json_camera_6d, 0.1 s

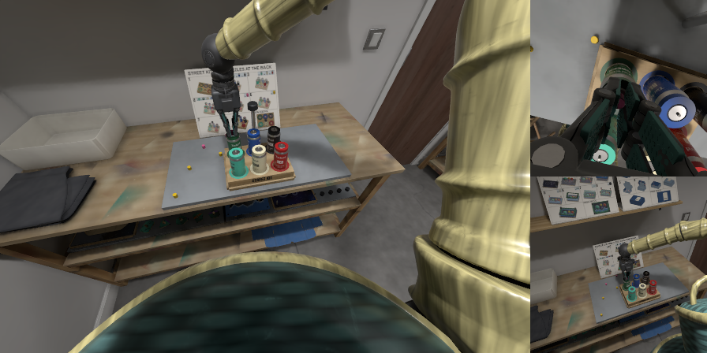R -121 -172 641, 0 64 77, 98 -17 14, 9. Camera 1378, 0 -65 -76
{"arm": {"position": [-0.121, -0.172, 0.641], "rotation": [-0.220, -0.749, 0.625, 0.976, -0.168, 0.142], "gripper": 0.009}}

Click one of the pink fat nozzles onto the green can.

{"arm": {"position": [-0.122, -0.170, 0.642], "rotation": [-0.220, -0.749, 0.625, 0.975, -0.168, 0.142], "gripper": 0.026}}
